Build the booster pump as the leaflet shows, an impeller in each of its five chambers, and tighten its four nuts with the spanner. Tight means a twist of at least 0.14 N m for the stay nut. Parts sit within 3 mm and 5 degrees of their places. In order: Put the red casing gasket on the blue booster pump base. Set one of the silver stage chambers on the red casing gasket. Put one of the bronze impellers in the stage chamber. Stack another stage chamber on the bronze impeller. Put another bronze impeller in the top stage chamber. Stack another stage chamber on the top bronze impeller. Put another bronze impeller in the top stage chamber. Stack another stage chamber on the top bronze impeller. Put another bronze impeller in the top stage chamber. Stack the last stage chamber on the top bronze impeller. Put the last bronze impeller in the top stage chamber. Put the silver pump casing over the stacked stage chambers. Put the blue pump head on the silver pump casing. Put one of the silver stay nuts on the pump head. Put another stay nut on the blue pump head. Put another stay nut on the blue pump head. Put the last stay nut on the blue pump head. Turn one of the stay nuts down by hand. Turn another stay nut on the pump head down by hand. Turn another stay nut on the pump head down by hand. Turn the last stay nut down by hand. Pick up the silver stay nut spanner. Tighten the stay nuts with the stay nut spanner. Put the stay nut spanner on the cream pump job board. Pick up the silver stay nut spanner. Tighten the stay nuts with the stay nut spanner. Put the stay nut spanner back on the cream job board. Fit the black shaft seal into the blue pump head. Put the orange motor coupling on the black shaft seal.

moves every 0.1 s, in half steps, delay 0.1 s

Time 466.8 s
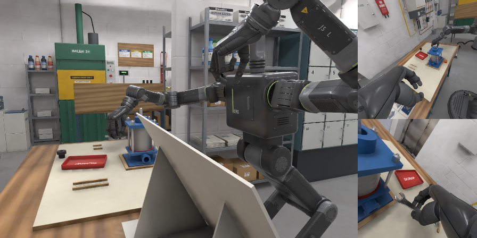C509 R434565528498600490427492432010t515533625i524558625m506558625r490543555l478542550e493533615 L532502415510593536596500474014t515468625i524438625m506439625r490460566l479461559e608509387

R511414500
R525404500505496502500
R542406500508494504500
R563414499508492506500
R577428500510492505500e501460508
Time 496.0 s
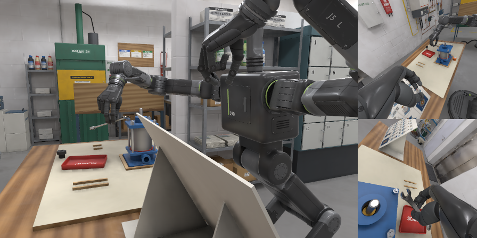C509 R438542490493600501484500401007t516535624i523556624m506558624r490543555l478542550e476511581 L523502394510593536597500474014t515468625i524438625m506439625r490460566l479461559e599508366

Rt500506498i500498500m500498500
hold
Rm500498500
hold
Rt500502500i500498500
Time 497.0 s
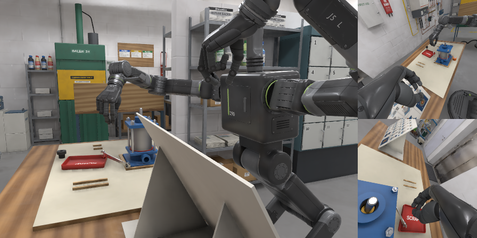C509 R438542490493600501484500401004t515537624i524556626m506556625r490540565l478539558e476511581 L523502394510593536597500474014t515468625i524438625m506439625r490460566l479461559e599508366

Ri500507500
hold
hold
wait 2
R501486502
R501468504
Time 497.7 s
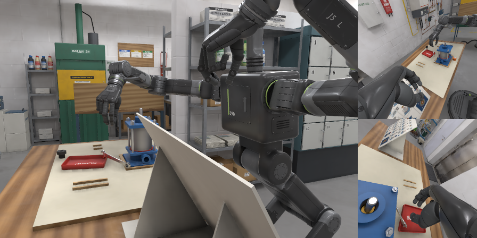C509 R438542490493600501484500401024t515527624i524566626m506567625r490540566l479539559e476511581 L523502394510593536597500474014t515468625i524438625m506439625r490460566l479461559e599508366

R505440509499504496500
R510420522499508492500
R519408542498512488500
R529408564497516484500e523460541
R535418581495520480500e530470555 Le503498503
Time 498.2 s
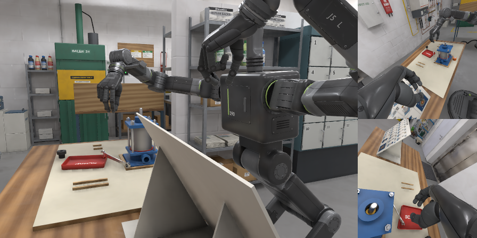C509 R439528494498600501480500402024t515527624i524566626m506567625r490540566l479539559e477506582 L523502394510593536597500474014t515468625i524438625m506439625r490460566l479461559e599508366

R541426592495522479500
R543438597495522479500
R544442599493522479500
R546450605490524478500
R548456606490524478500
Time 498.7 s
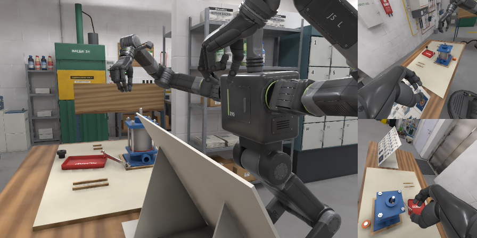C509 R449511515514599495462500407024t515527624i524566626m506567625r490540566l479539559e485502598 L523502394510593536597500474014t515468625i524438625m506439625r490460566l479461559e599508366

R551462607490522478500
R551468607491520480500
R546478600492516484500
R541486592493512487500
R530492568495508491500
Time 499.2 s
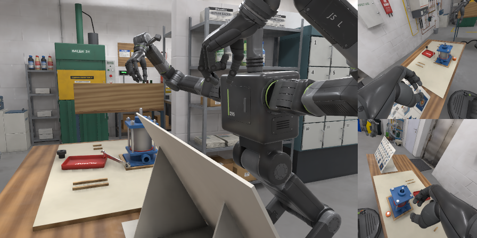C509 R463502542528594482445500416024t515527624i524566626m506567625r490540566l479539559e503506617 L523501394510593536597500474014t515468625i524438625m506439625r490460566l479461559e599508366

R520496544498506494500
R510498522
hold
hold
hold
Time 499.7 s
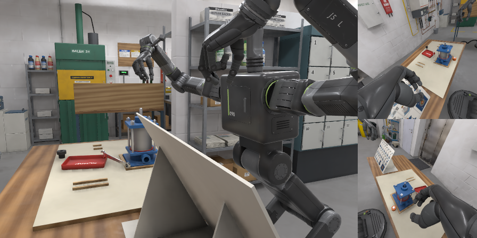C509 R466501550530593479442500418024t515527624i524566626m506567625r490540566l479539559e507508620 L523501394510593536597500474014t515468625i524438625m506439625r490460566l479461559e599508366

hold
hold
hold
R499500498
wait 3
B500500496
R500498500 B501500486
B502499470
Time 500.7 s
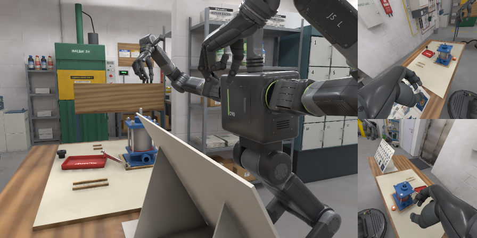C509 R466502550530593479442501418024t515527624i524566626m506567625r490540566l479539559e507508620 L523501394510593536596500474014t515468625i524438625m506439625r490460566l479461559e599508366

B503499455
B503499443
B503499435
B504498429
B504498428
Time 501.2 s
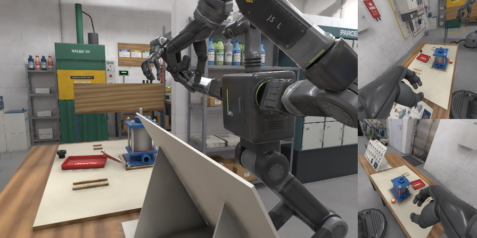C509 R475501569526593474429501430024t515527624i524566626m506567625r490540566l479539559e527508631 L503501406516593534591500457014t515468625i524438625m506439625r490460566l479461559e574508365

B504498430
B503499438
B503499447
B502499460
B502499475
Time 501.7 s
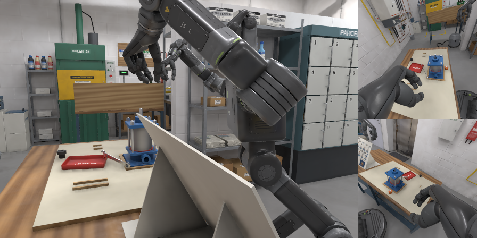C509 R492501592519593468414500449024t515527624i524566626m506567625r490540566l479539559e557508640 L480501427524593529578500437014t515468625i524438625m506439625r490460566l479461559e539508370

B501500490
hold
hold
hold
hold
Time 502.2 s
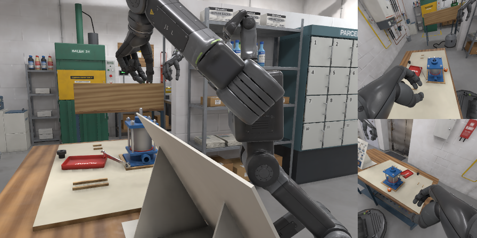C509 R495501596518593468412501453024t515527624i524566626m506567625r490540566l479539559e563508641 L477501431525593528575500433014t515468625i524438625m506439625r490460566l479461559e532508372

hold
L493492511500504500500
L485486522498510501500
L472486542497518503500
L461490556496524506500
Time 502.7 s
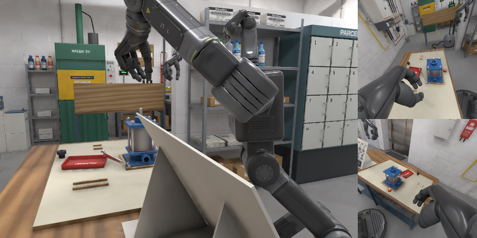C509 R495501596518593468412501453024t515527624i524566626m506567625r490540566l479539559e563508641 L475500434526593526572500430014t515468625i524438625m506439625r490460566l479461559e530507373

L454500567496532506500
L451510571496538508500
L454520567496540508500
L459526563497538510500
L463528558497538510500
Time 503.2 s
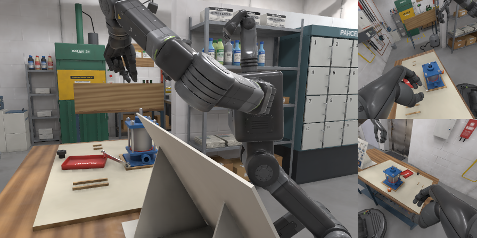C509 R495502596518593468412501453024t515527624i524566626m506567625r490540566l479539559e563508641 L464502449527595515549500413014t515468625i524438625m506439625r490460566l479461559e512504384

L464530555497538510500e447498548
L467532550499538509500e455500546
L469536549499540509500
L470538547499540509500
L471540544500538511500
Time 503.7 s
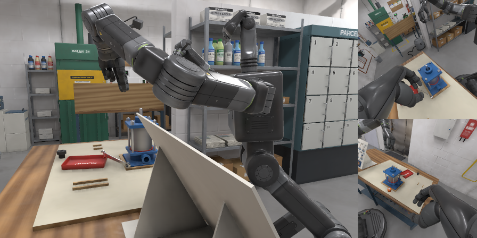C509 R495501596518593468412501453024t515527624i524566626m506567625r490540566l479539559e563508641 L455510462523597505517501402014t515468625i524438625m506439625r490460566l479461559e499504396

L473540544501538510500
L474542541501538510500
L474544541501540508500
L474546539503540509500
L475550538503540509500
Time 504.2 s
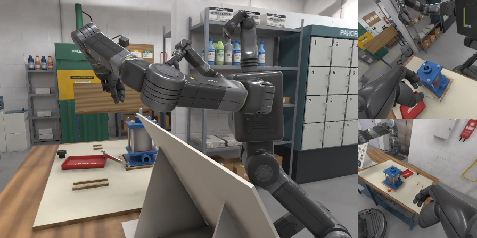C509 R495502596518593468412501453024t515527624i524566626m506567625r490540566l479539559e563508641 L447521473516599499484502401014t515468625i524438625m506439625r490460566l479461559e490507409

L475554538503538509500
L477558536503538509500e477514555
L479564535505538509500e479518554
L481576530505540509500e481524554
L482586528505538507500
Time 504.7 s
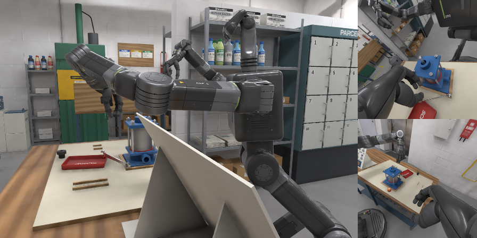C509 R495502596518593468412501453024t515527624i524566626m506567625r490540566l479539559e563508641 L441536482509600499453503412014t515468625i524438625m506439625r490460566l479461559e483511423

L487594517504530505500
L494594508504522505500
L500584500
L502570499
L501554497
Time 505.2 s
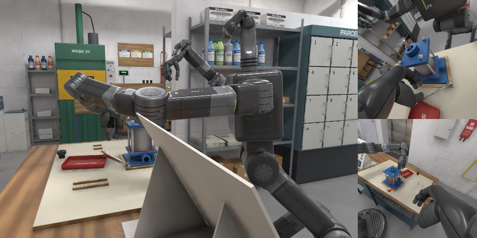C509 R495502596518593468412501453024t515527624i524566626m506567625r490540566l479539559e563508641 L438558486505600500436503423014t515468625i524438625m506439625r490460566l479461559e481521430

L501544497e501516497
L501532497
L503524497
hold
hold
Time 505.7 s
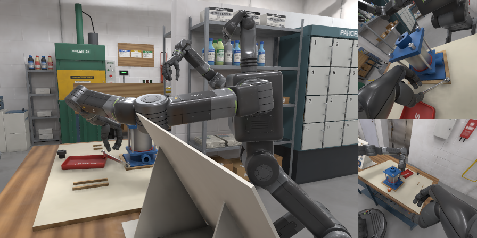C509 R495502596518593468412501453024t515527624i524566626m506567625r490540566l479539559e563508641 L438567486505600500436503423014t515468625i524438625m506439625r490460566l479461559e482526429

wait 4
L503498497
hold
hold
hold
L501506497503500501500
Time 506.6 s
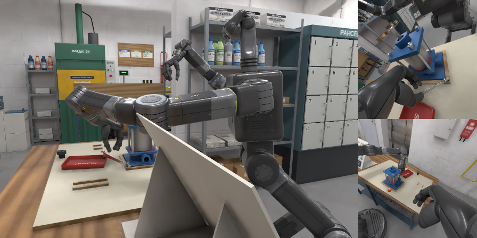C509 R495502596518593468412501453024t515527624i524566626m506567625r490540566l479539559e563508641 L438567486505600500436503423014t515468625i524438625m506439625r490460566l479461559e482527429

L502516499503500503500
L502528499503500503500
L502532499503500503500
L501530497
L501524497
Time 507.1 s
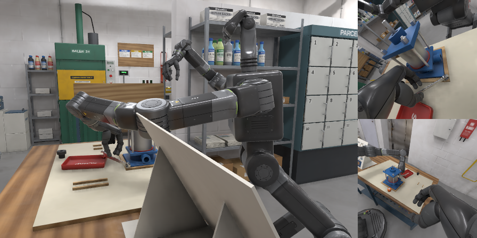C509 R495502596518593468412501453024t515527624i524566626m506567625r490540566l479539559e563508641 L438573486503600502436504423014t515468625i524438625m506439625r490460566l479461559e482529428

L501518497501500502500
L502514499
hold
hold
hold
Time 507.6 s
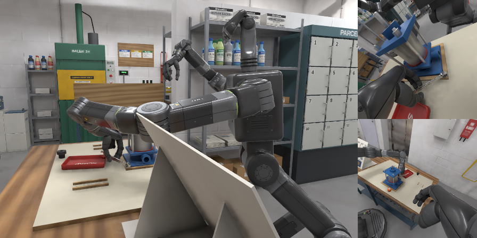C509 R495502596518593468412501453024t515527624i524566626m506567625r490540566l479539559e563508641 L438577486502600503436503423014t515468625i524438625m506439625r490460566l479461559e483532428

Lt500497500i500502500m501502500
Lt500494500i500505500m501504500
Lm500504500
Lt500495500i500505500m500505500
Lt500495500i500505500m500505500
Lt500495500i500505500m500505500
Lt500498499i500501499m500500499
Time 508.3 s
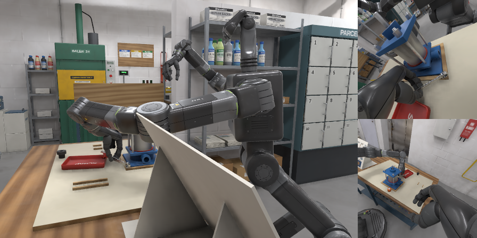C509 R495502596518593468412501453024t515527624i524566626m506567625r490540566l479539559e563508641 L438577486502600503436503423003t515462625i524444626m507444625r490460566l479461559e483532428

Lt501491496i499504498m499503498r500500499l500499499
Lt502483493i498507497m499506496r500500497l501499498
Lt503479491i498509496m499509495l501499497
Lt502481492r500500497
Li498509496r500500497l500500498
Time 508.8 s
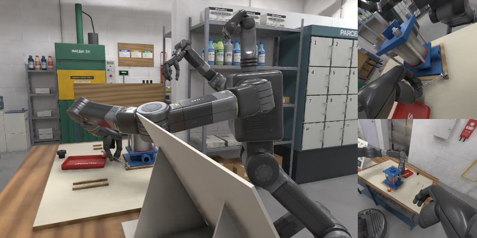C509 R495502596518593468412501453024t515527624i524566626m506567625r490540566l479539559e563508641 L438577486502600503436503423000t515459624i524445625m506445625r491460563l479460557e483532428

Lt502482493l500500498
Lr500500497l500500498
hold
Lr500499497l500499498
L501496497
L501492497
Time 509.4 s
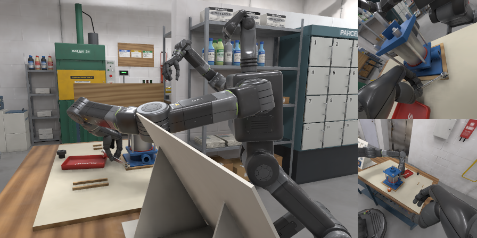C509 R495502596518593468412501453024t515527624i524566626m506567625r490540566l479539559e563508641 L438577486502600503436503423000t515459624i524445625m506445624r491460559l479460554e483532428

L501486497r499499499l500499498
L503480497
L503476497
L501470497r500499499
L502464499
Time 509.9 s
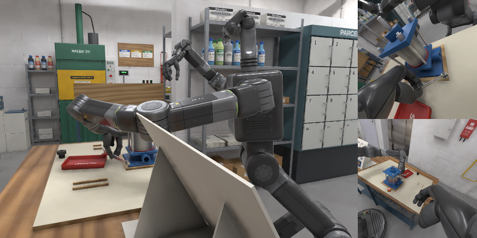C509 R495502596518593468412501453024t515527624i524566626m506567625r490540566l479539559e563508641 L438574486502600503436503423000t515459624i524445625m506445624r490459557l478458551e483531427

L502460499
L502468499
L501482497
hold
hold
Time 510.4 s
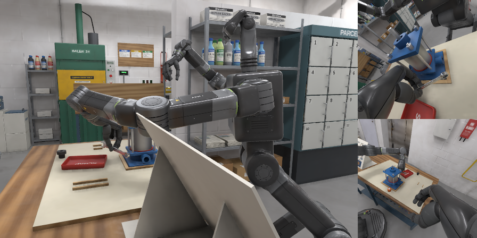C509 R495502596518593468412501453024t515527624i524566626m506567625r490540566l479539559e563508641 L438567486502600503436503423000t515459624i524445625m506445624r490458556l478458551e482528428

L501490497
L501480497
L502468499e497480499
L504462499e497476499
L503454497495498504500
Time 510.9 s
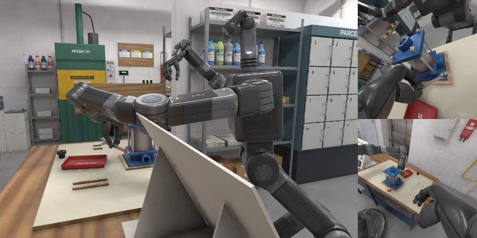C509 R495502596518593468412501453024t515527624i524566626m506567625r490540566l479539559e563508641 L438563486502600503436503423000t515459624i524445625m506445624r490458556l478458551e482526427

L504446494489498510500
L505442490479496518500
L505442483474496522500
L505444477471494525500
L505450473469494526500
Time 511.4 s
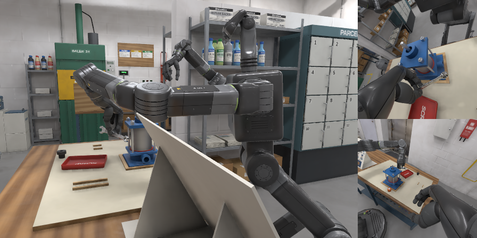C509 R495502596518593468412501453024t515527624i524566626m506567625r490540566l479539559e563508641 L438551484490599488439484422000t515459624i524445625m506445624r490458556l478458551e482518425

L506458470467494527500i497510496r500499499
L506464468468496524500e507454489
L505468466468496524500e506458492
L503468467468494524500
L505474466466494525500
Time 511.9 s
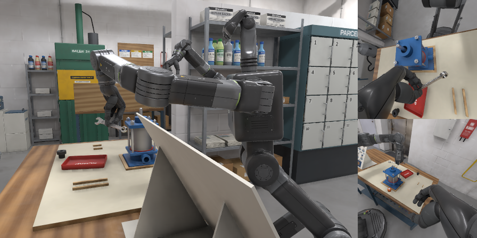C509 R495502596518593468412501453024t515527624i524566626m506567625r490540566l479539559e563508641 L439541475471588461449452429000t515459624i523445625m506445624r490457556l478458551e484507422

L505474466466494525500e509458495
L504478464466496525500e511454494
Re498502501 L504478463466496525500e515446495
L504482463468494522500e515446499
L503482461468494522500e516448498
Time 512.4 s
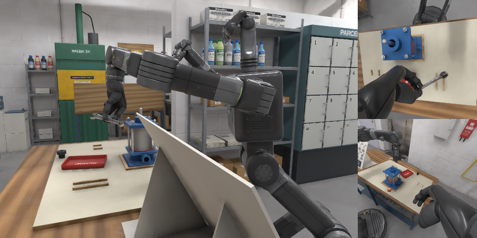C509 R495502596518593467412501453024t515527624i524566626m506567625r490540566l479539559e563508641 L438535466457565438465424445000t515459624i523445625m506445624r490457556l478458551e486497420

L502484459466494523500e516450503
L502486459466496523500e513462502
L502484457466496523500e515458505
L502490453465494521500e515462505
L501490449465494521500e517458507
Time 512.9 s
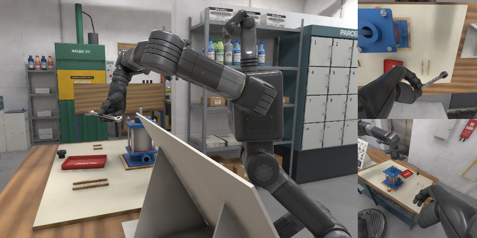C509 R495502596518593468412501453024t515527624i524566626m506567625r490540566l479539559e563508641 L438531456451536421483407468000t515459624i523445625m506445624r490457556l478458551e490486420

L502492446467494520500e515466505
L501492444469496520500
L502496446472496516500
L501498455479496512500
L501498468486498509500
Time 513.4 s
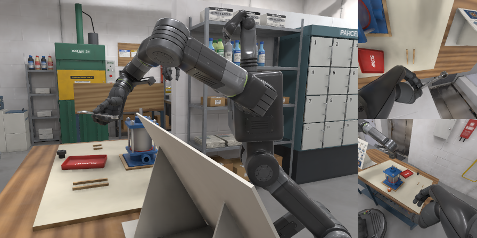C509 R495502596518593468412501453024t515527624i524566626m506567625r490540566l479539559e563508641 L438528443451506413499400494000t515459624i523445625m506445624r490457556l478458551e493480420

L502498482493500505500
hold
hold
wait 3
L501500496
hold
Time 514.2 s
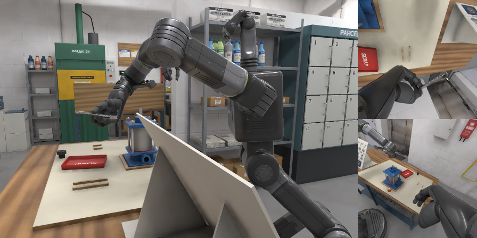C509 R495502596518593468412501453024t515527624i524566626m506567625r490540566l479539559e563508641 L438528440451500413502400499000t515459624i523445625m506445624r490457556l478458551e493480419

hold
hold
B499500500
B494496502
B485488505
B475479508
